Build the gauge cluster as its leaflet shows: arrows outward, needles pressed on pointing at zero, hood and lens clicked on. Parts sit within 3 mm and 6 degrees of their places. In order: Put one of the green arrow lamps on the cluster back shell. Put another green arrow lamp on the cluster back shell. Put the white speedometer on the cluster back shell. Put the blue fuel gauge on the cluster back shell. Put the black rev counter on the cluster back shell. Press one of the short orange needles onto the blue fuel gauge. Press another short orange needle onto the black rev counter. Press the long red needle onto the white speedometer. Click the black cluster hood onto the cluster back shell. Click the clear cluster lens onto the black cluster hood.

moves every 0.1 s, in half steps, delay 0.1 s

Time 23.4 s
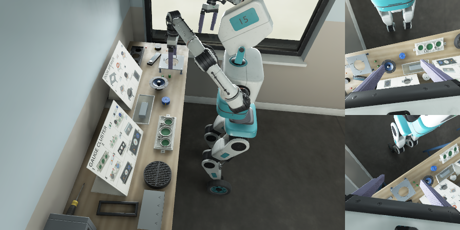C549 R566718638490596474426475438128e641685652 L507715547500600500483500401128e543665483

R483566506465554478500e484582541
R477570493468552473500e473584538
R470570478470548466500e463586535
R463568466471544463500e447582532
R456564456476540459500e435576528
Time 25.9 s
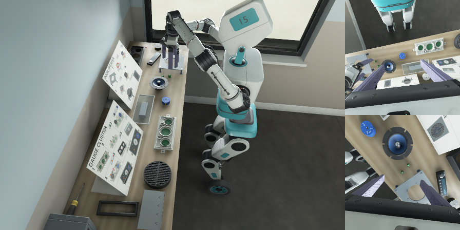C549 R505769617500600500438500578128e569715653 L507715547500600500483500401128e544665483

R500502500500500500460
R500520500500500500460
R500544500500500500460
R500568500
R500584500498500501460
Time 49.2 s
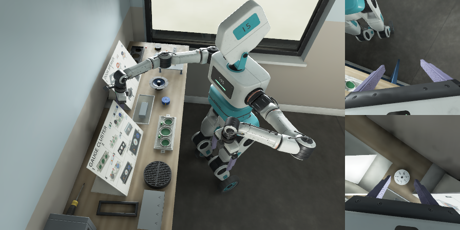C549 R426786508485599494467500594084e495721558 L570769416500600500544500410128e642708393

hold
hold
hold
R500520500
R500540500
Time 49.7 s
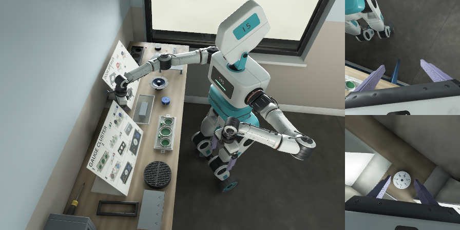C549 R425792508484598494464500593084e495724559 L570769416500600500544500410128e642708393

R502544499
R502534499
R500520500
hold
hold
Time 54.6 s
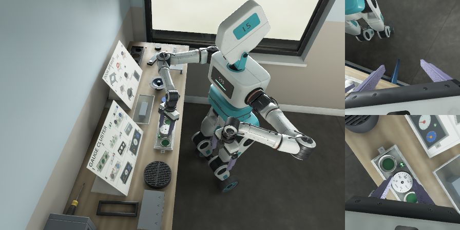C549 R498799483486598488433500575071e494726565 L570769416500600500544500410128e642708393

hold
R500506500502500499510
R500506500502500499507
hold
R500506500500500500500
hold
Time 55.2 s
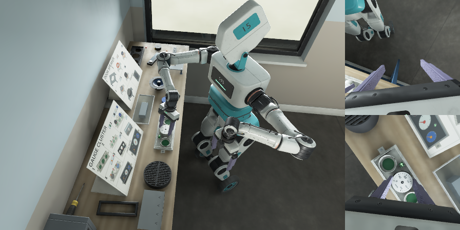C549 R498799483486598488433500575079e494726565 L570769416500600500544500410128e642708393

hold
hold
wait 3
R501474502500496500500
R502446506502490499497
R502432531503476497500
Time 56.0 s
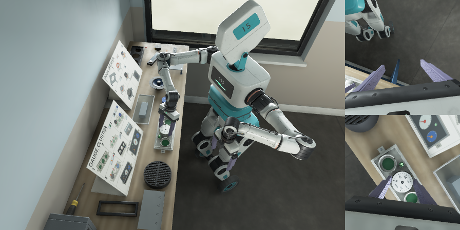C549 R498797483487598488432500574078e494726565 L570769416500600500544500410128e642708393

R504438562505460496500
R503454585505450496497
R502474596507450496495
R502488601509450495500
R503496604509450497500e516496594
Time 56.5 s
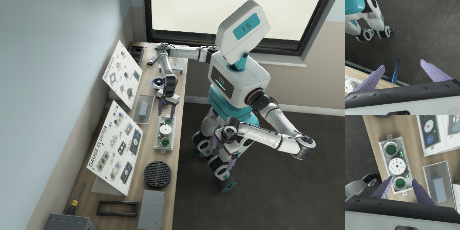C549 R498783500493599488411500545070e494719583 L570769416500600500544500410128e642708393

R503500604508450499500e523496589
R501502605510450499500e528500590
R501506605510450499500
R501508605510450499500
R500520603510450499500
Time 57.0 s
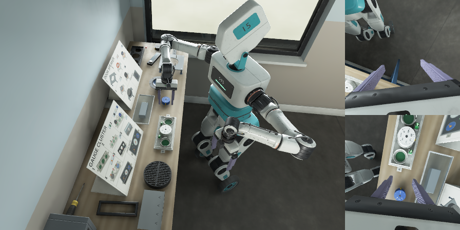C549 R499782526499600493400499503070e500719608 L570769416500600500544500410128e642707393

R500528595509450501500
R500540570507458502500
R499542540505468503500
R499528517504482501500
R499510504
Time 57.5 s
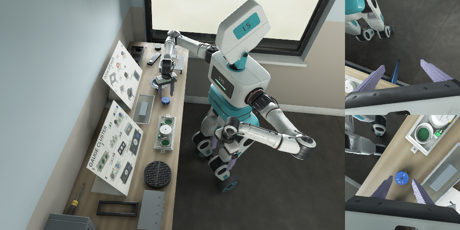C549 R499791550500600499409499459070e511723625 L570769416500600500544500410128e642708393

hold
hold
R500520500
R500538500
R500540500
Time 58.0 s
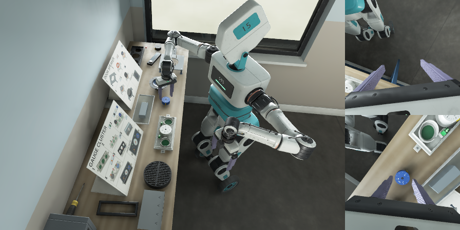C549 R499794551500600500410500456070e511724625 L570769416500600500544500410128e642708393

R500532500
R500518500
hold
hold
R500500500500500500483
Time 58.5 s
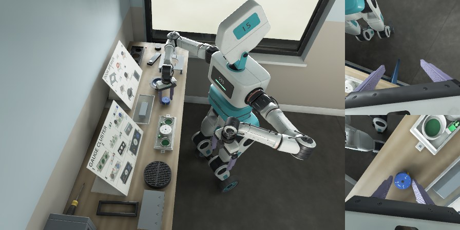C549 R499801551500600500410500456070e510726624 L570769416500600500544500410128e642708393

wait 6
R500500500500500500495
hold
hold
R500472500
R499444498500504500500
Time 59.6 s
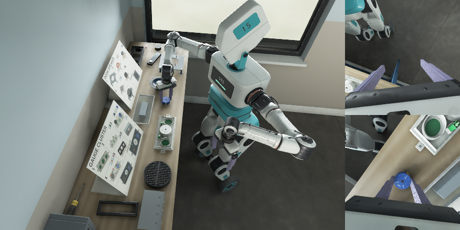C549 R499801551500600500410500456057e510726624 L570769416500600500544500410128e642708393

R501426489500526500500e493472492 Le500502500
R503424476500550500500
R505436452500564500500
R507454432499566498500
R508472422499566498500
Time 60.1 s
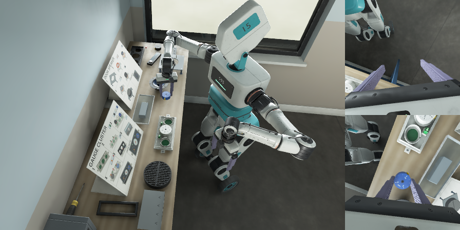C549 R499785547500600500402500481057e507720619 L570769416500600500544500410128e642708393

R506484416498568501500
R508494415498568501500e466484416
R508500415498568501500
R507508413498568501500
R507518418498568501500
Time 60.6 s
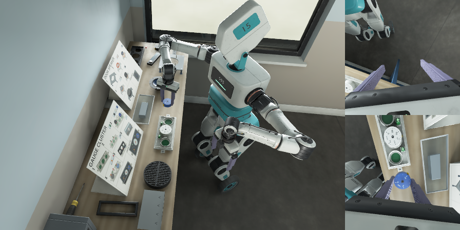C549 R501779523500600501413500549057e496716597 L570769416500600500544500410128e641708393

R505534427498568501500
R505548437498566501500
R504554461498552501500
R503550482498536501500
R501530496498520501500
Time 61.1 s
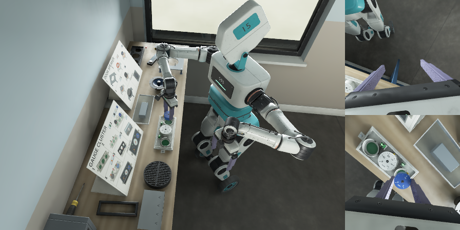C549 R503790505500600501455499589057e493720578 L570769416500600500544500410128e642708393

hold
hold
hold
R498506501
R498512501
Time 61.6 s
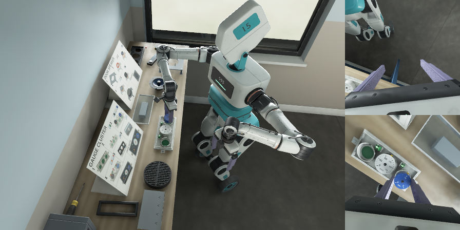C549 R503794504500600500463500593057e493722578 L570769416500600500544500410128e642708393

R500514500
R500512500
R500512500
R500514500
R500514500
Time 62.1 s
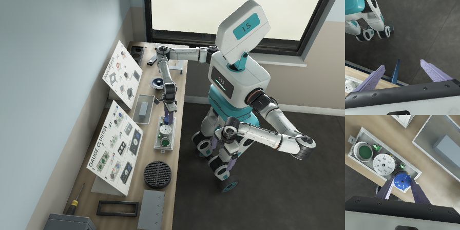C549 R503797504500600500463500593057e493724578 L570769416500600500544500410128e642708393

R500514500
hold
R500504500
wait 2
R500504500498500501510
R500504500498500501508
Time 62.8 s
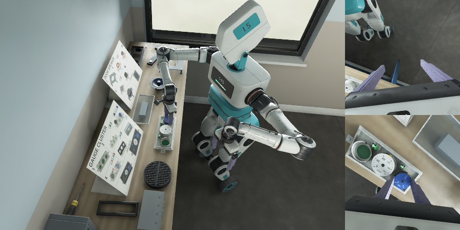C549 R503799504500600501463499593057e493725578 L570769416500600500544500410128e642708393

hold
hold
hold
hold
hold
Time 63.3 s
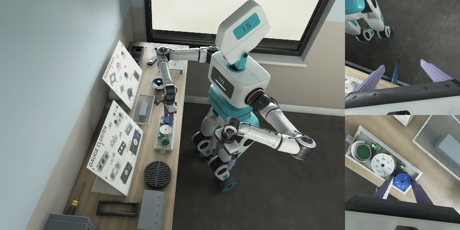C549 R503800504500600500463500593065e493725578 L570769416500600500544500410128e642708393

hold
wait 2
R500474500
R501446504e501466502 Le500500500
R505424509
R511414513
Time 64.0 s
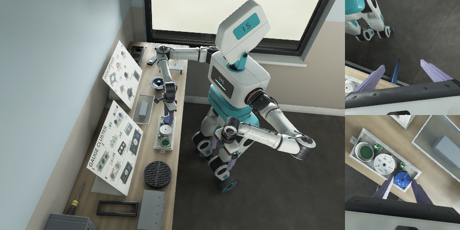C549 R503794504500600500463500593065e493722579 L570769416500600500544500410128e642708393

R511422513
R508440512
R504468507
hold
hold
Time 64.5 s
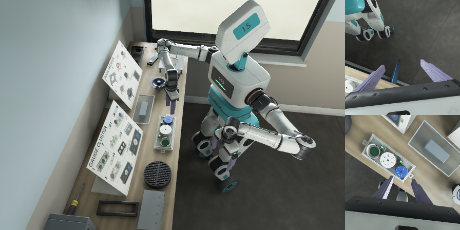C549 R505776507499600499463500593065e494714582 L570769416500600500544500410128e642708393

hold
hold
B500500496
B500500489
B500500482
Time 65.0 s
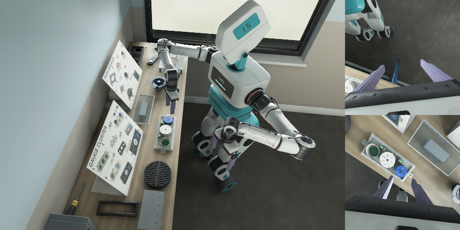C549 R505776508500600500464500593065e494714582 L569769416500600500543500410128e641708393

B500500474
R499500503 L498500501 B500500467
B500500460
B500500454
B500500448
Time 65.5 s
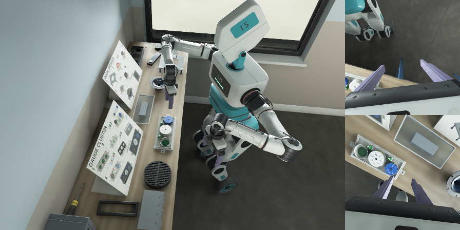C549 R503776521500600500475500597065e501714594 L556769422500600500532500405128e626708391

B500500442
B500500436
B500500432
R501500502 B500500428
L498500501 B500500425
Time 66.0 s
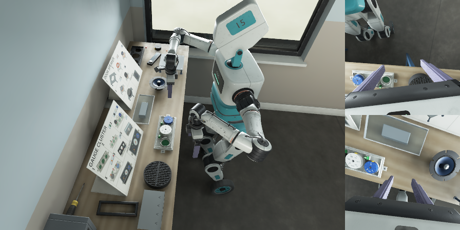C549 R505776546500600500499500600065e519714617 L533769438500600500509500400128e595708390

B500500422
B500500419
B500500418
B500500417
B500500417
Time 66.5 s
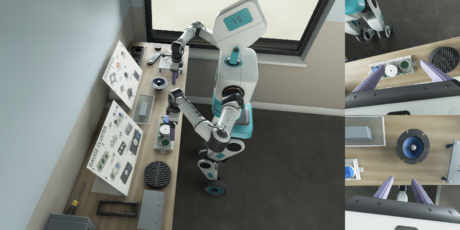C549 R515776577500600500529500596065e550714640 L509769465500600500479500402128e554707401

B500500418
B500500420
B500500421
B500500424
B500500427
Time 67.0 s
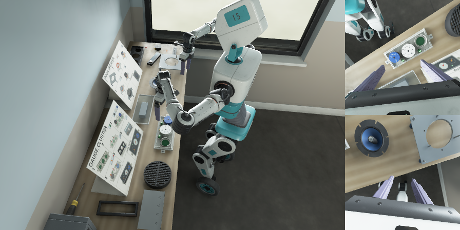C549 R535776603500600500557500582065e587714653 L495769499500600500450500414128e518707424

B500500432
B500500436
B500500441
B500500446
L501500497 B500500453
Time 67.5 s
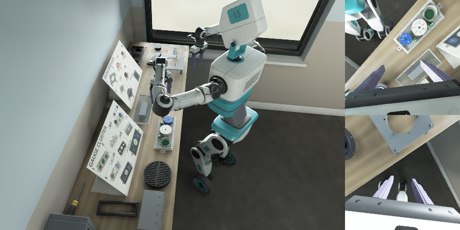C549 R556776619500600500576500566065e620714654 L491769528500600500430500429128e495707450

R499500498 B500500459
B500500466
B500500473
R498500501 B500500481
B500500488
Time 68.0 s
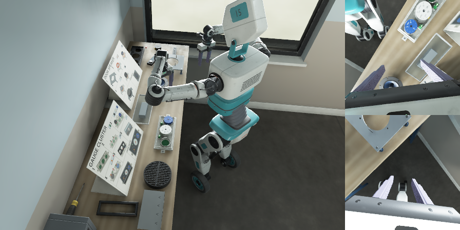C549 R569776625500600500584500555065e638714651 L492769543500600500421500439128e485708468

L499500498 B501500494
R499500498 B506500491
B515500479
B525499463
R500502506 B534498449
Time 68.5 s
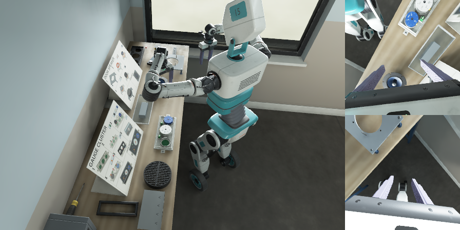C549 R572776630500600501587500550065e642714651 L491769553500600501418500443128e480708476

L499500504 B541498439
R503500501 L501500504 B546497433
B547497430
B546497432
B542498437
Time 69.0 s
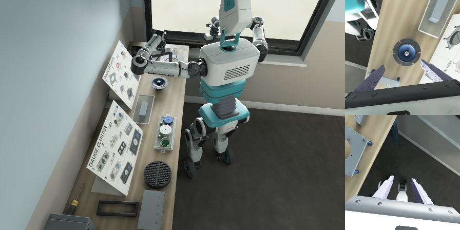C549 R586776657500600500596500527065e659714660 L489769602500600500406500465128e460708527

B536498447
B527499459
R499500498 B518499473
B508500488
R497498499 L499500496
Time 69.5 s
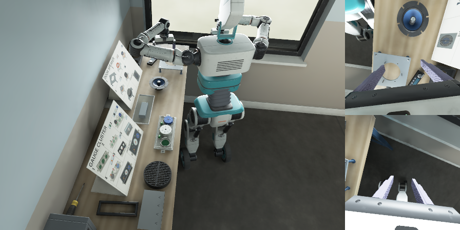C549 R599776672500600500599500512065e673714663 L494769633500600500402500481128e454707569

hold
hold
hold
hold
hold
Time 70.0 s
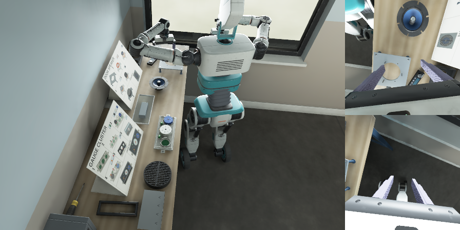C549 R598776672500600500599500512065e673714663 L494769633500600500402500480128e453708569

L496504527503510501489
L491508556504520501471
L488512578506528500500
L486516591508532499460
L486516597511534501500
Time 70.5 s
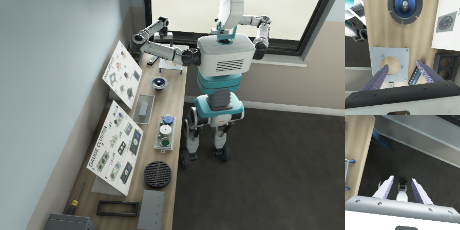C549 R598776672500600500599500512065e673714664 L492771646500600503400500497090e454705576

L486516599511536501488
L486514599510536499500
L486514599512536498500
L486514597512536498500
L486516597509536497500
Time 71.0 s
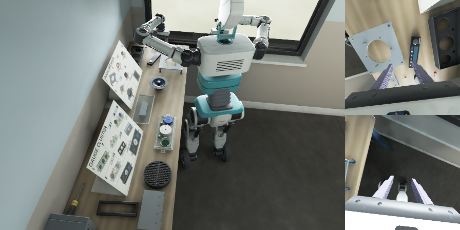C549 R598776672500600500599500512065e673714664 L488776672504599511405500530070e459703593

L488516599509534497500
L488516599511534496500e532516565
L488518597511536494500e540518569
L487520595509536495500
L488526586509532495500
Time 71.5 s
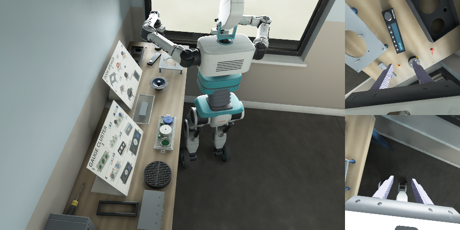C549 R598776672500600500599500512065e673714664 L484780699513598516420501560070e468707611

L491532575507528496500
L492538559507526496500
L495544544507524496500
L497538524504516499500
L499520509503506501500
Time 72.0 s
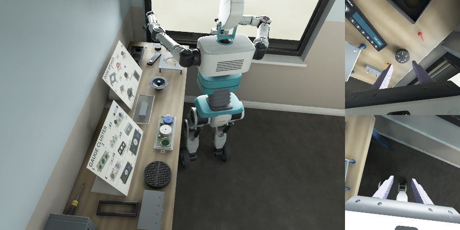C549 R598776672500600500599500512065e673714664 L482790715522596516438501578070e484719630

hold
hold
L498498501500500500500
hold
hold
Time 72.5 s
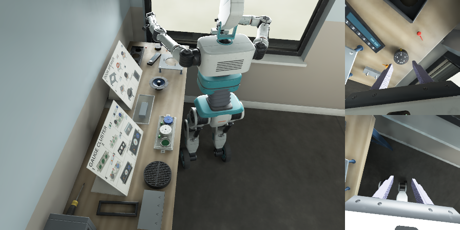C549 R598776672500600500599500512065e673714664 L482791715522596517439500579070e486721631

hold
L494518494
L487536487500498500500
L491540490
L497532497
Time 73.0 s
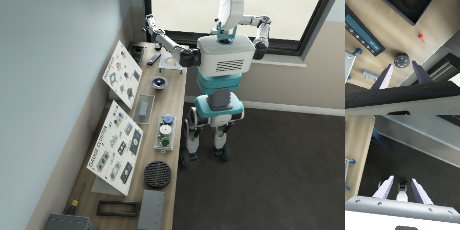C549 R598776672500600500599500512065e673714664 L481796714522596517438500579070e484723630

L500518500
L500506500
hold
L500500500500500500483
hold
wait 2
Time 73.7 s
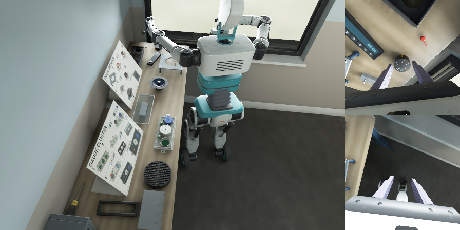C549 R598776672500600500599500512065e673714664 L480800714522596517439500579070e484725630

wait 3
L500500500500500500495
hold
hold
L500474500
L501444497e491464490
L502420487e475448481
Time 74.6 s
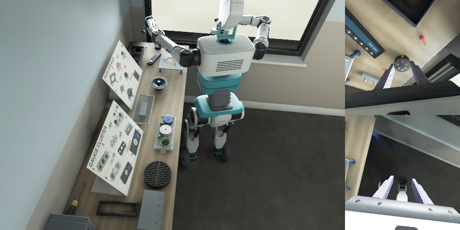C549 R598776672500600500599500512065e673714664 L480796714522596517438500579057e483724629

L504412473e463442464
L507418451
L513432430
L516446415
L516458408
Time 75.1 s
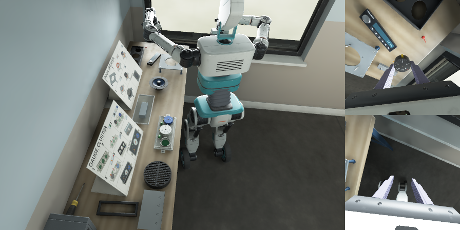C549 R598776672500600500599500512065e673714664 L483775701521596518438499579057e471710617

L517468406
L519472403e458492417
L519474403e465496419
L519476403e471500417
L516478402
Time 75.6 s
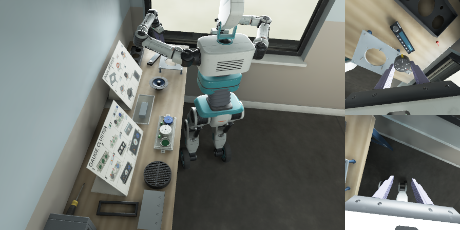C549 R598776672500600500599500512065e673713664 L488767675521596518438499579057e458707592

L516476406
L514480420
L512486439
L506492467
hold
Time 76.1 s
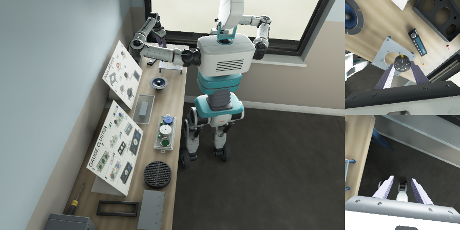C549 R598776672500600500599500512065e673714664 L492762654522596518438499579057e453711573

hold
hold
B499500500
B494500498
B485500494
